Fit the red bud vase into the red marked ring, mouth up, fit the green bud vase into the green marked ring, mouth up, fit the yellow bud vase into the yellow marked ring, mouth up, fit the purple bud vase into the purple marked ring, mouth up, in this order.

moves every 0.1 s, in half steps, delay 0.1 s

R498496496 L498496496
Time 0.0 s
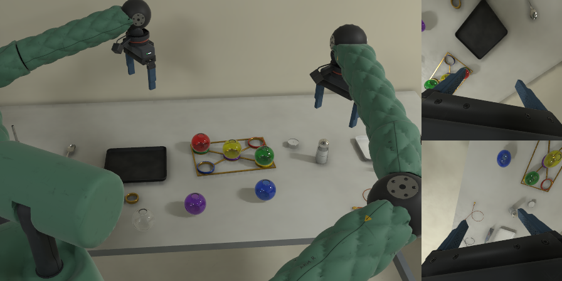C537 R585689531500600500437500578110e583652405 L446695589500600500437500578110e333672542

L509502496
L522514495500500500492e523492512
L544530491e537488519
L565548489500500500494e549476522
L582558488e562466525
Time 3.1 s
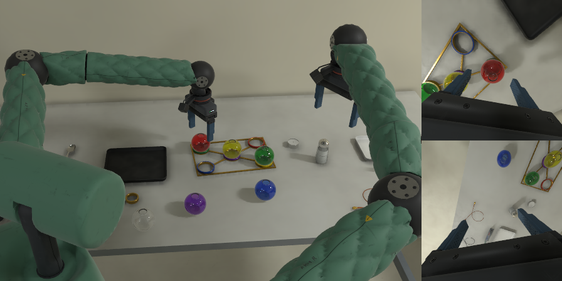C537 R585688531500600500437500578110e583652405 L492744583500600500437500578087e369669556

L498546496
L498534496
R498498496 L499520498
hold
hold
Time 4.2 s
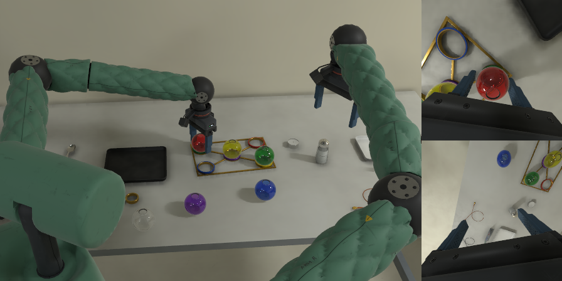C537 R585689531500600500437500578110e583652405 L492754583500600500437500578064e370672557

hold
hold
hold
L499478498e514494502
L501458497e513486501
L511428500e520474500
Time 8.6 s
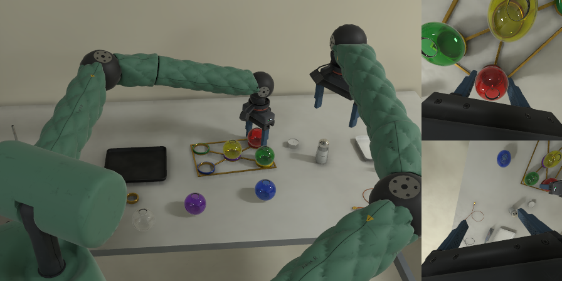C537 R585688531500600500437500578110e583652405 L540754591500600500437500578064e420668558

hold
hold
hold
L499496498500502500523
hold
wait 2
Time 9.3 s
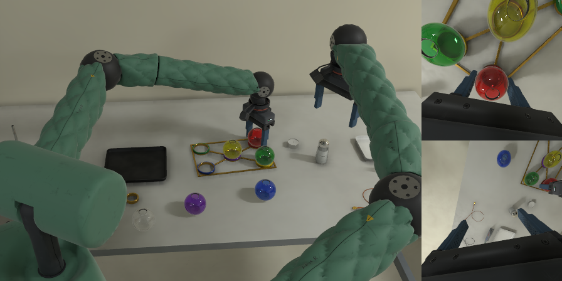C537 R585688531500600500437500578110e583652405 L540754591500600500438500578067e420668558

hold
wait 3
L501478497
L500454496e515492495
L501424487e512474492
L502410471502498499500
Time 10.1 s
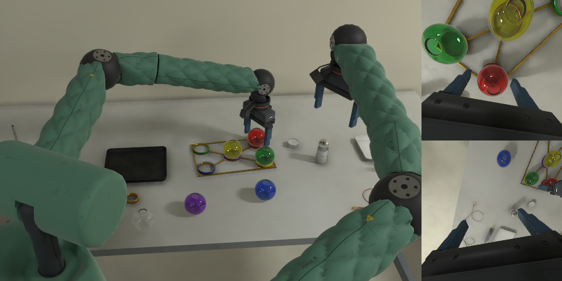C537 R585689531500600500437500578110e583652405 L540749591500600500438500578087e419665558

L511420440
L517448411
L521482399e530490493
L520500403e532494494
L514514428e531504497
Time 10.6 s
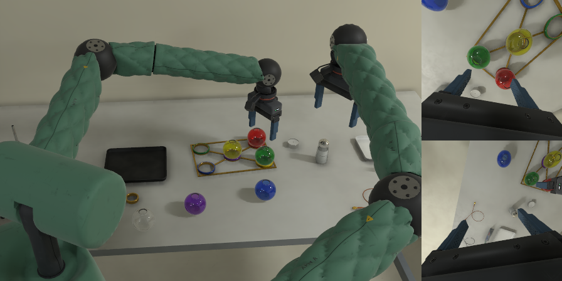C537 R585689531500600500437500578110e583652405 L543736572500600501437500578087e419658556

L506518460
L501512482
hold
hold
L497514497
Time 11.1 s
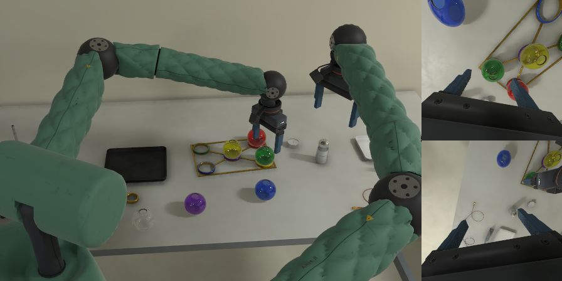C537 R585689531500600500437500578110e583652405 L545739565500600501437500578087e420658556

L497536499
L496556500498500501500
L497560499e526536504
L497552499e525528502
L499532498
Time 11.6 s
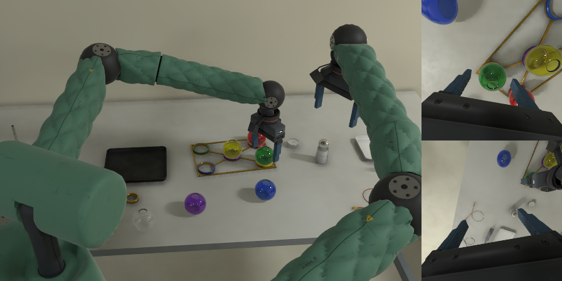C537 R585689531500600500437500578110e583652405 L544750565500600499437500578087e421663557

L498512496
L498502496
hold
L499496498500500500466
hold
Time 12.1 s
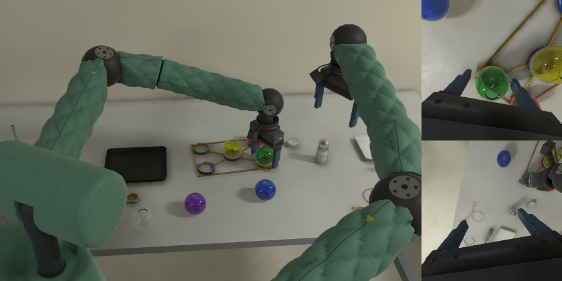C537 R585688531500600500437500578110e583651405 L544755565500600500437500578087e422665557

hold
hold
hold
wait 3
L499480498
L499460498
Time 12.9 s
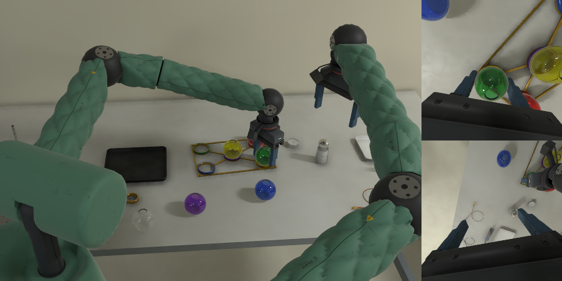C537 R585688531500600500437500578110e583651405 L544754565500600500437500578064e421664557

L491432500
L479416503e489476496
L455416511e466474498
L431432517e446486502
L409458527e426504507
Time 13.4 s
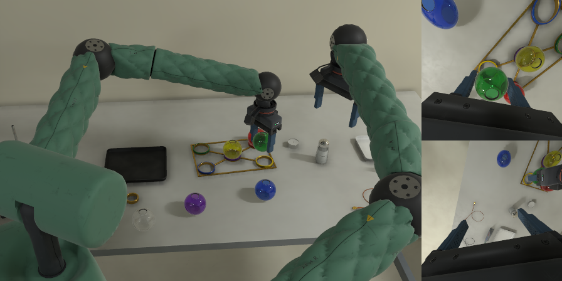C537 R585688531500600500437500578110e583652405 L538738567500600500437500578064e410658557

L401480529e422512506
L399494529e421518504
L401494529e422520502
L400496527e426524500
L400496527e422526497
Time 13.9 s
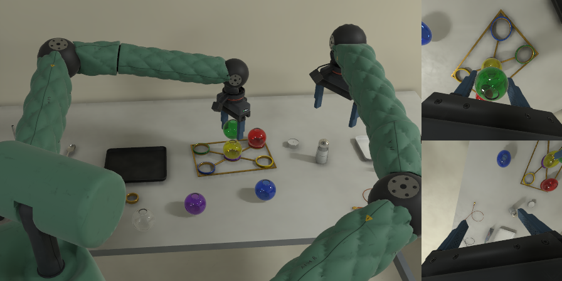C537 R585689531500600500437500578110e583652405 L515734575500600500437501578064e390660557

L407502526e430528496
L417508524e441528496
L444516516e471520498
L470518507e494512501
R502498495 L489510500e503510503
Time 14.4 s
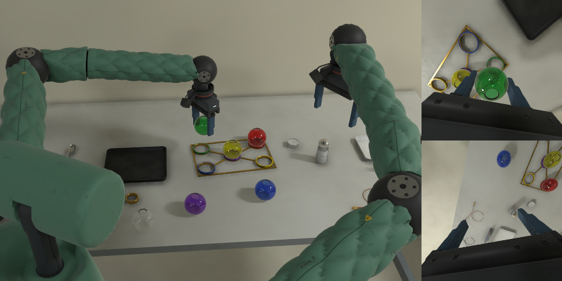C537 R585688531500600500437500578110e583652405 L493737582500600499437501578064e369666555

hold
hold
L499494498
L499498498
R499496498 L500512500
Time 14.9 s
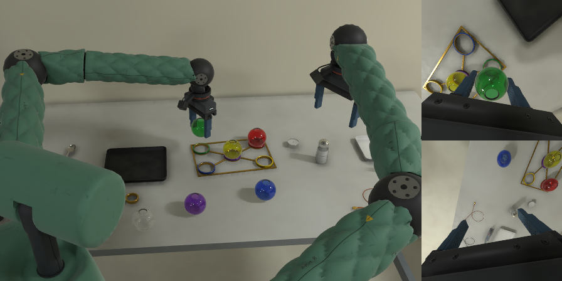C537 R585688531500600500437500578110e583652404 L492738582500600500437500578064e368667555

L500528500
L500544500
L500552500
L499548498502500499500e523512507
L499536498e522504505
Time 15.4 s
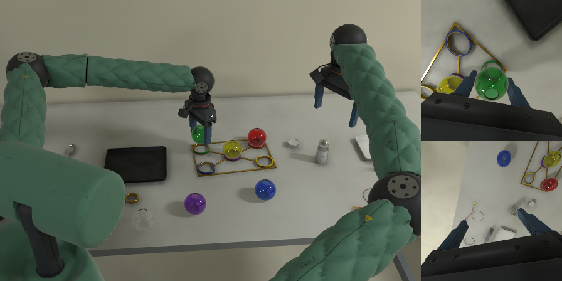C537 R585688531500600500437500578110e583652405 L492747583500600499437500578064e369670556

L500526496e522504505
L500516496e520510506
L498506496
hold
hold
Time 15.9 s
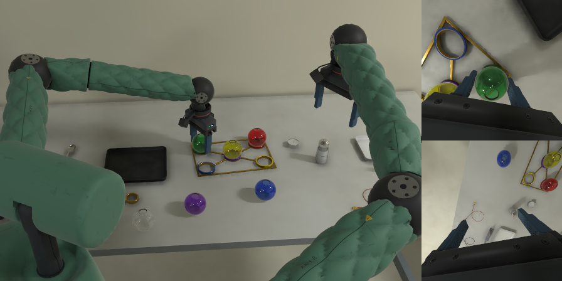C537 R585688531500600500437500578110e583652405 L492755583500600500437500578064e370671557

hold
L501496497500500500523
R500498496
hold
L499496498
R498496496
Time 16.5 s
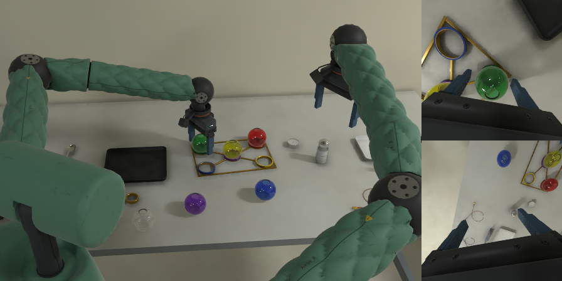C537 R585689531500600500437500578110e583652405 L492755583500600500437500578087e370671557

hold
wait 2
L498480496
L500464496
L503438497
L508422494e520476500
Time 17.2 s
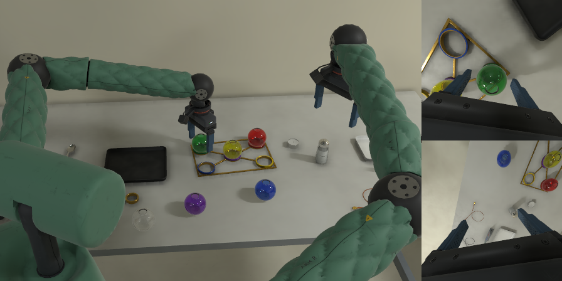C537 R585689531500600500437500578110e583652404 L492748583500600500437500578087e369670556

L533420485
L558434478501500502500
L581460471
L588482467e601476510
L584500467e597482507
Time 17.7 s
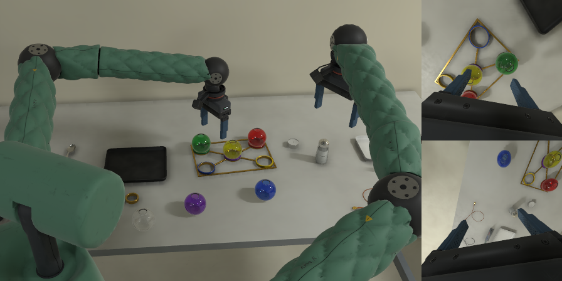C537 R585689531500600500437500578110e583652405 L505735578500600500437500578087e379663557

L571506473
L548512481
L526514489
R498496496 L508510494
hold
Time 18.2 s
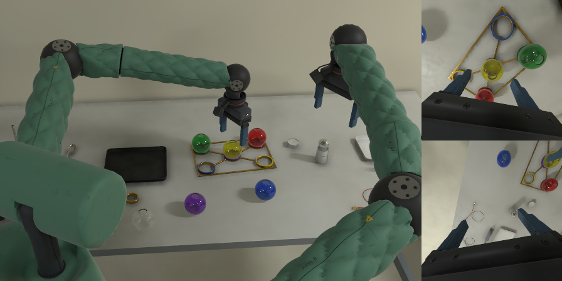C537 R585688531500600500437500578110e583652405 L519739574499600500437500578087e394661558

hold
hold
L499514498
L497536499
R499498498 L496556500e520524506
L496562500e522522505
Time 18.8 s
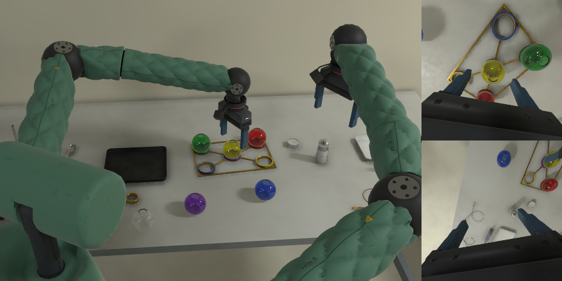C537 R585688531500600500437500578110e583652405 L519744574500600500437500578087e395664559

R500496496 L499550498
L499532498
L498512496
L498502496
hold
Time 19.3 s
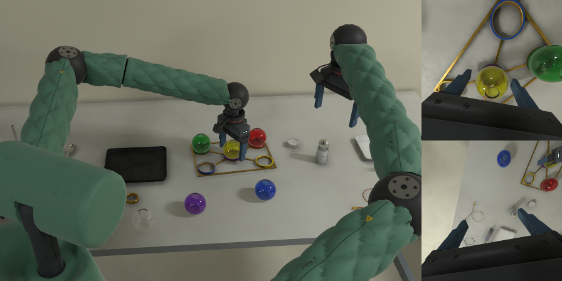C537 R585688531500600500437500578110e583652405 L518754574500600500437500578087e396666559

L499496498500498500466
L499496498
hold
hold
hold
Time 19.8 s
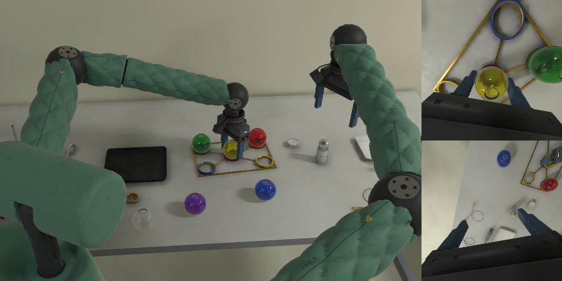C537 R585688531500600500437500578110e583652405 L518755574500600500437500577064e396666559

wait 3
L499482498
L501464497
L505438496
L512422492500502500500e518480496
L531418486e537472495
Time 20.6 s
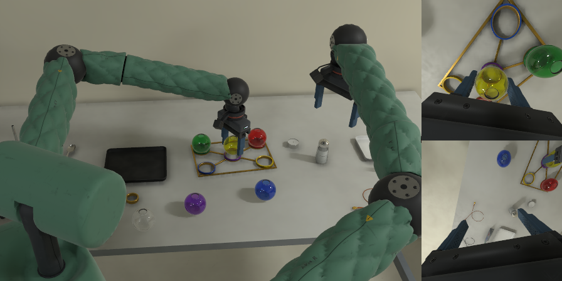C537 R585688531500600500437500578110e583652405 L519748574500600500437500577064e395664559

L554424478e563470494
L577452470500500500500e587480494
L585478471e595490493
L583498470
L572508475
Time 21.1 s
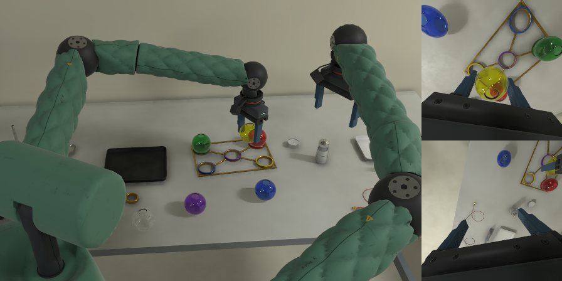C537 R585689531500600500437500578110e583652405 L533734569500600500437500578064e408657557

L546514482
L525514487
R498496496 L508508494
hold
R498498496
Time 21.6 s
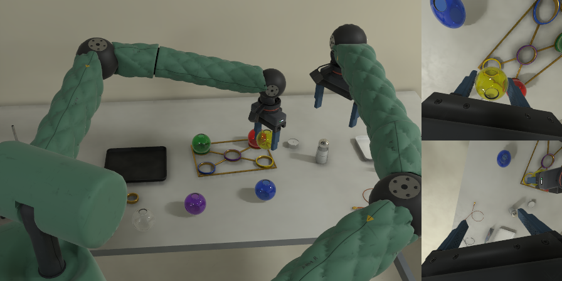C537 R585688531500600500437500578110e583652405 L544738565500600500437500578064e419658556

hold
L498496496
hold
R498496496 L499504498
R500496496 L499520498
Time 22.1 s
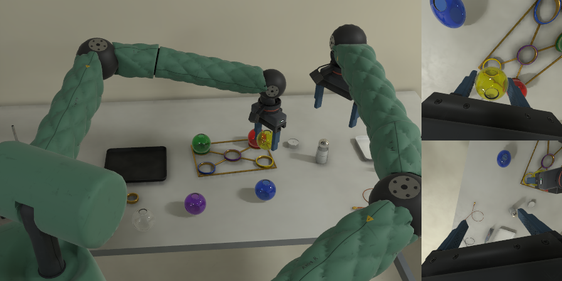C537 R585689531500600500437500578110e583652405 L544738565500600500437500578064e419658556

L499538498e521522502
L499550498e525526502
L501550497e523530503
L499546498e523530503
L499532498
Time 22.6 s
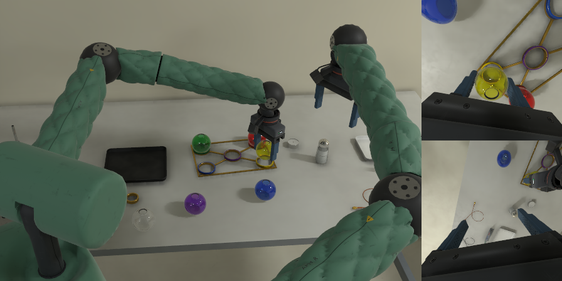C537 R585689531500600500437500578110e583652405 L544751565500600500437500578064e421663557

L499520498
R498496496 L500510496
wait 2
L499496498
hold
L499498498502500499523
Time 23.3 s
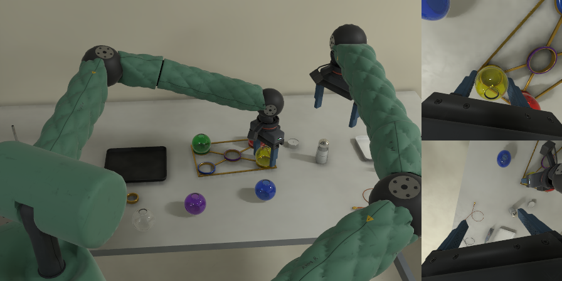C537 R585688531500600500437500578110e583652405 L544755565500600500437500578064e422664557

hold
hold
hold
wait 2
L498478496
L498458496
